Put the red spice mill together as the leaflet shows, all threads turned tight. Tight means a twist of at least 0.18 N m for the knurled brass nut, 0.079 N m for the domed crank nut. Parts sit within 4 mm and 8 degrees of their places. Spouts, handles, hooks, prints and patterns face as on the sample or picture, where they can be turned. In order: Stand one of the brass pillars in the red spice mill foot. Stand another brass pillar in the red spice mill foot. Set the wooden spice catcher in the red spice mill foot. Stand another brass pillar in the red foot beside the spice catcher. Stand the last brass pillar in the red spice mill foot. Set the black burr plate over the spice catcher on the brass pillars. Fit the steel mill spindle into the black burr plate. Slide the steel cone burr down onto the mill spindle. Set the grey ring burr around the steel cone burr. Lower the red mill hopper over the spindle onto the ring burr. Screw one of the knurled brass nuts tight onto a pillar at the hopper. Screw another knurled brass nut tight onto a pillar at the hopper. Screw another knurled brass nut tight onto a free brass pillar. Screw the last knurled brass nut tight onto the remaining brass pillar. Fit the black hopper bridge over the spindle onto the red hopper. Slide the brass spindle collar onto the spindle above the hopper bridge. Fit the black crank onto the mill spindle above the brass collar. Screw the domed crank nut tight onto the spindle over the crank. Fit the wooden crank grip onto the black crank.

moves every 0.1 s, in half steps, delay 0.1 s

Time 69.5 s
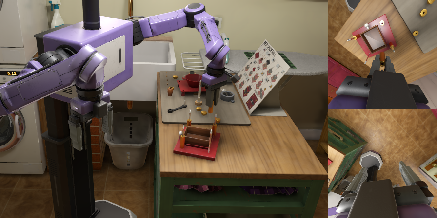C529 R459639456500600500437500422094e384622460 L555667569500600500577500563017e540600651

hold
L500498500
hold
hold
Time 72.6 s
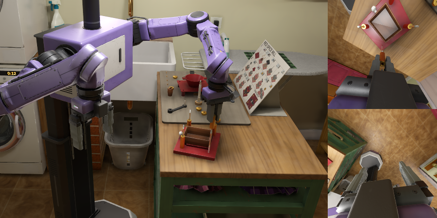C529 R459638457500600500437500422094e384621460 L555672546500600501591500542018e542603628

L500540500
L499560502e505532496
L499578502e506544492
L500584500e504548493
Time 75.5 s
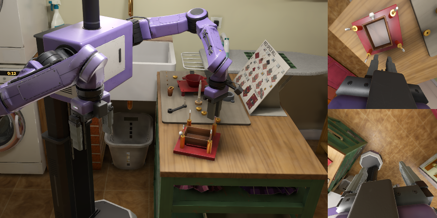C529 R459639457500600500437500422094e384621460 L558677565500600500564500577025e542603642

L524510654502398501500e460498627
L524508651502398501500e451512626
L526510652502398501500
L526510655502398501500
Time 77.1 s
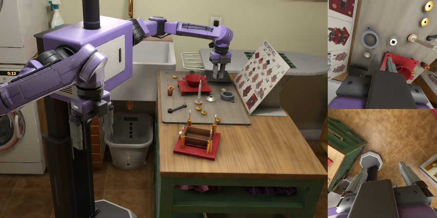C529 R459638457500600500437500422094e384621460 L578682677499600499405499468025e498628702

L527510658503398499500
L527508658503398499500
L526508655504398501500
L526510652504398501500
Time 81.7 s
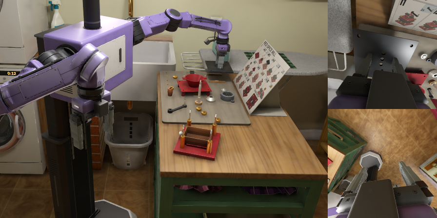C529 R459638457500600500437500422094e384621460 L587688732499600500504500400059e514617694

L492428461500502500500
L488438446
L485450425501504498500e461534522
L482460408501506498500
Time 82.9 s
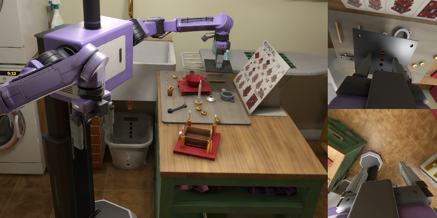C529 R460638457500600500437500422094e385621460 L578672686500600501496501400059e496629703

L469490371
L470492369498508499500
L471492372500508500500
L472492370499508502500
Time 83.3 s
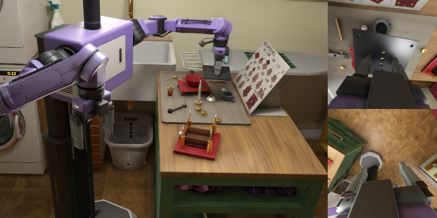C529 R460638457500600500437500422094e385621460 L573672663500600500492500400059e499626702

L472490370499506502500
L470492369497508501500
L469492371
L469492371499508502500
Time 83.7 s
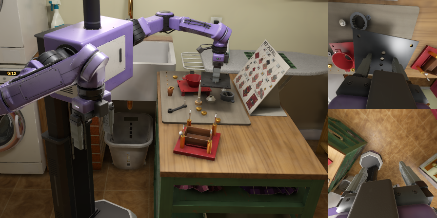C529 R460638457500600500437500422094e384621460 L569671640500600501488501401059e508619698

L469492371500508500500
L469492371500508500500
L469492371500508500500
L469490371499508502500
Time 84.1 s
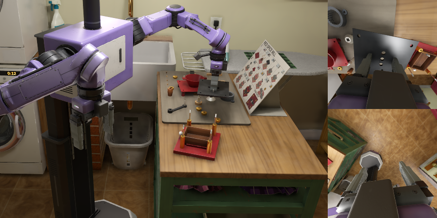C529 R460638457500600500437500422094e384621460 L564671617500600501484501401059e520609689

L468492372
L468492372497506501500
L468492372498506499500e547462394
L468492372498508499500e541470388
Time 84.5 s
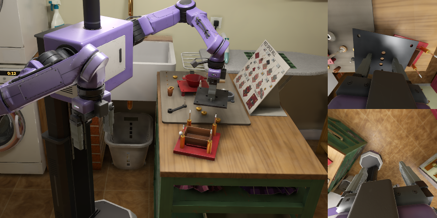C529 R460638457500600500437500422094e384621460 L559671594500600501480501402059e532600672

L468492380499508502500e534478393
L468492389e524482400
L475496411499504502500e516490419
L479502435e510496439
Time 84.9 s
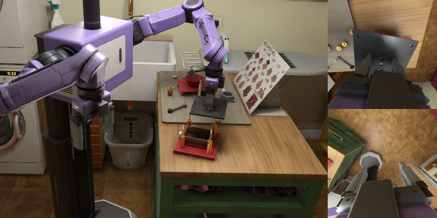C529 R460639457500600500437500422094e384621460 L554671572500600501476501403059e538595652

L487508462497502501500e507504464
L491512484
L495510497
L496504499
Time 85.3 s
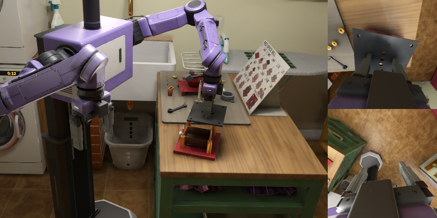C529 R460639457500600500437500422094e384621460 L552673564500600500475500403059e540595644

hold
L498496499
hold
hold
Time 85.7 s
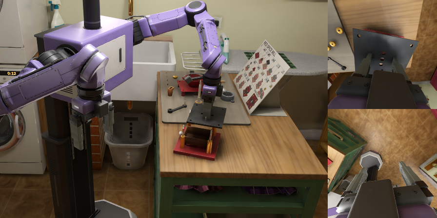C529 R460638457500600500437500422094e384621460 L552675564500600500475500403059e540596644

hold
L497492501
hold
hold
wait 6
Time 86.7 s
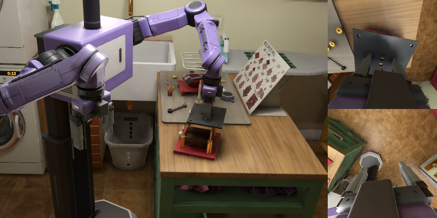C529 R460638457500600500437500422094e384621460 L552675564499600500475500403059e540596644

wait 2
L484494506
L470496509501502498500
L464502510
L468506508
L479510505
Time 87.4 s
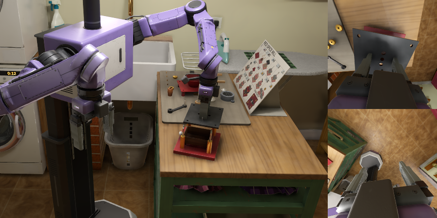C529 R460638457500600500437500422094e384621460 L548676565500600500474500403059e540595644

L489510502
L497510501e503510499
L497510501e503512502
L499508502
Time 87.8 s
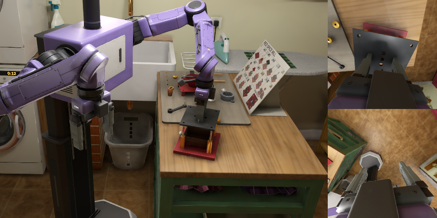C529 R460638457500600500437500422094e384621460 L545679565500600500474500403059e540596644

L497506501
hold
hold
hold
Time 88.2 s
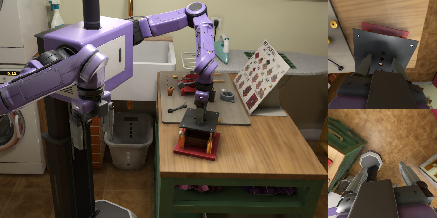C529 R460638457500600500437500422094e384621460 L545682565500600500474500403059e540598644

hold
L499504502
L499516502
L497528501
L497532501
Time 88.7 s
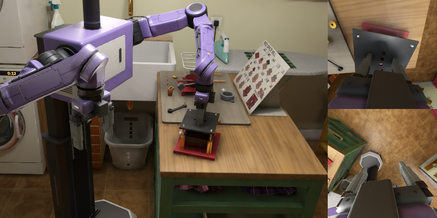C529 R459638457500600500437500422094e384621460 L546683565500600500474500403059e541599644

L497532501
L497530501e505520496
L497522501
L497514501
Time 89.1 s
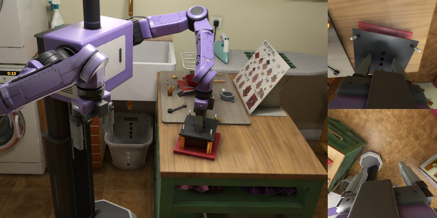C529 R460638457500600500437500422094e384621460 L545691565500600500474500403059e542602642

hold
L499502502
hold
hold
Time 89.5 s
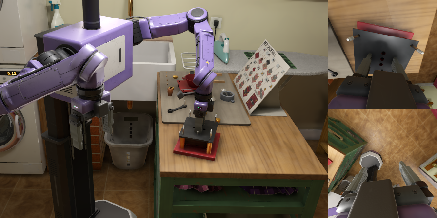C529 R459638457500600500437500422094e384621460 L545692565500600500474500403059e542603642

L499502502500500500490
hold
hold
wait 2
L500490500
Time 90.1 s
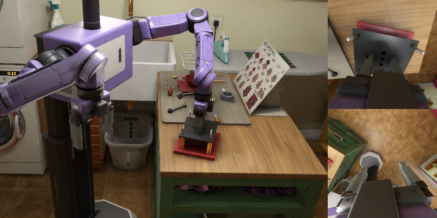C529 R459638457500600500437500422094e384621460 L545693565500600500474500403049e542603642

L500478500
L500456500
L500442500
L499446502e492476512
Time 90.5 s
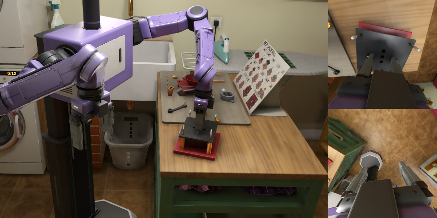C529 R459638457500600500437500422094e384621460 L545688565500600500474500403049e541601643

L499460502e494486508
L500478500
hold
hold
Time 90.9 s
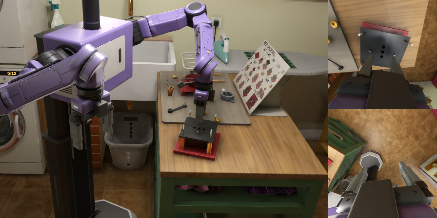C529 R459638457500600500437500422094e384621460 L545681565500600500474500403049e540598644

hold
L508496527500496500477
L517490557500492500500
L527484596500488500500e480504595
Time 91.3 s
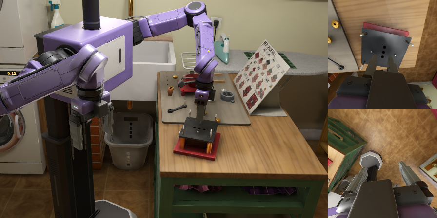C529 R459639456500600500437500422094e384621460 L546680568500600500475500403026e540597645

L537480621500486500500e468512616
L544480636500484500500e456520627
L544478638502482501500e446526623
L540480638503482499500e438536617
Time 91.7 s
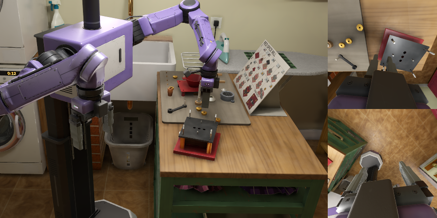C529 R459638457500600500437500422094e384621460 L553677589500600499484499401026e535599665

L532480639503484499500e429544609
L521480642503484499500e418562608
L507480644502484501500
L494480645502484501500
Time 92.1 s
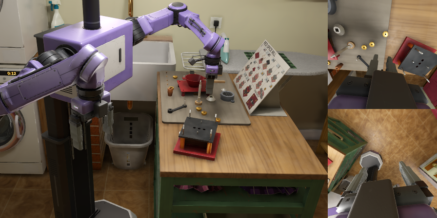C529 R459638457500600500437500422094e384621460 L558673615500600499495499400026e522607687

L484482646502484501500
L475482642503484499500
L470486634504486501500
L477504598504490501500
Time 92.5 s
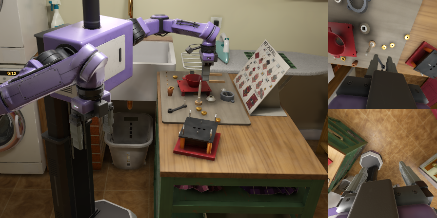C529 R459638457500600500437500422094e384621460 L555669641501600499505499400026e501625702

L486524556503494502500e454542508
L495526521
L500518507
hold
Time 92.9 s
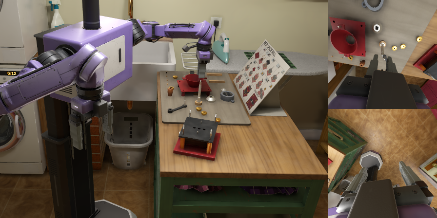C529 R459638457500600500437500422094e384621460 L553672651500600500509500400026e490635704

hold
hold
hold
hold
